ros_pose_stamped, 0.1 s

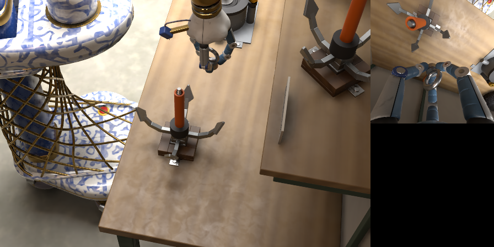R 389 -412 245, 10 -4 -99, 41 91 0, 19, tips 0 -18 146, 15 8 147, -16 9 146. Base. Camera 223 -1198 1127, 8 58 -81, 99 -13 0
pose: {position: {x: 0.3889, y: -0.4118, z: 0.2454}, orientation: {x: 0.209, y: 0.976, z: -0.010, w: 0.052}}
gripper: {position: 0.0192}
thumb: {thumb_x: 0.0000, thumb_y: -0.0177, thumb_z: 0.1463}
index: {index_x: 0.0147, index_y: 0.0084, index_z: 0.1465}
middle: {middle_x: -0.0155, middle_y: 0.0094, middle_z: 0.1460}
base: {forward: 0.0000, left: 0.0000, turn_left: 0.000}

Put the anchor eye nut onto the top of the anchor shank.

pose: {position: {x: 0.3472, y: -0.4405, z: 0.2641}, orientation: {x: 0.093, y: 0.995, z: -0.010, w: 0.027}}
gripper: {position: 0.0042}
thumb: {thumb_x: 0.0000, thumb_y: -0.0011, thumb_z: 0.1385}
index: {index_x: -0.0063, index_y: -0.0037, index_z: 0.1335}
middle: {middle_x: 0.0031, middle_y: -0.0017, middle_z: 0.1343}
base: {forward: 0.0000, left: -0.0001, turn_left: 0.000}
